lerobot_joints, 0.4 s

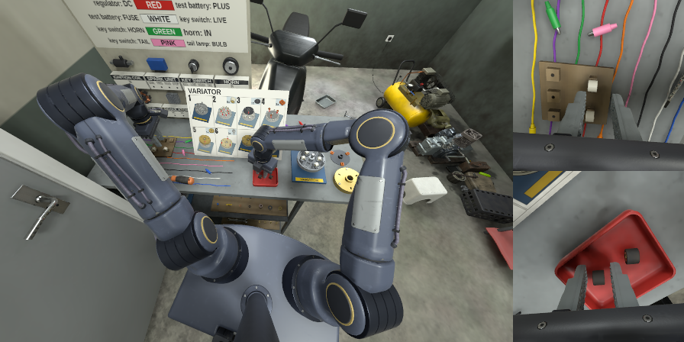R joints -22 62 27 88 -48 58 92, 411 110 28, 0 0 -100, -30 -95 0, 26. L joints 36 31 -12 74 -8 61 -115, 403 584 93, 0 0 -100, -95 -31 0, 28. Torso joints 527. Base. Head 17 59. Camera 38 22 676, 50 15 -85, 29 -96 0
{"right_j1.pos": -22.3, "right_j2.pos": 62.3, "right_j3.pos": 27.5, "right_j4.pos": 88.4, "right_j5.pos": -48.4, "right_j6.pos": 58.4, "right_j7.pos": 91.8, "right_grip.pos": 24, "left_j1.pos": 36.1, "left_j2.pos": 30.6, "left_j3.pos": -12.5, "left_j4.pos": 74.3, "left_j5.pos": -8.1, "left_j6.pos": 61.2, "left_j7.pos": -115.1, "left_grip.pos": 26, "t1.pos": 527.4, "forward.pos": 0.0, "left.pos": 0.0, "turn_left.pos": 0.0, "pan.pos": 16.8, "tilt.pos": 58.6}

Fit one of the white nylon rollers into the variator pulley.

{"right_j1.pos": -21.8, "right_j2.pos": 61.1, "right_j3.pos": 29.4, "right_j4.pos": 88.0, "right_j5.pos": -48.3, "right_j6.pos": 60.6, "right_j7.pos": 91.7, "right_grip.pos": 24, "left_j1.pos": 36.1, "left_j2.pos": 31.7, "left_j3.pos": -12.4, "left_j4.pos": 74.5, "left_j5.pos": -8.1, "left_j6.pos": 60.0, "left_j7.pos": -114.9, "left_grip.pos": 26, "t1.pos": 527.6, "forward.pos": 0.0, "left.pos": 0.0, "turn_left.pos": 0.0, "pan.pos": 16.8, "tilt.pos": 58.6}
